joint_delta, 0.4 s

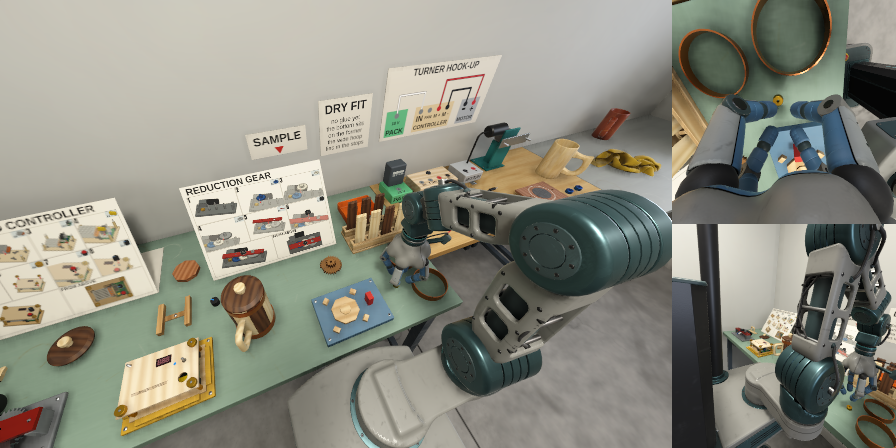R joints 91 -86 -3 133 0 50 -130, 319 -188 81, 0 0 -100, -57 82 0, 32, tips 0 -26 158, 25 0 157, 0 25 158, -25 0 158. Torso joints 575. Base. Camera 15 133 699, 65 -26 -71, -37 -93 0

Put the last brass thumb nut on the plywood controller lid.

R499501509509501481501499t500500500i500500500m500500500r500500500 B500500500
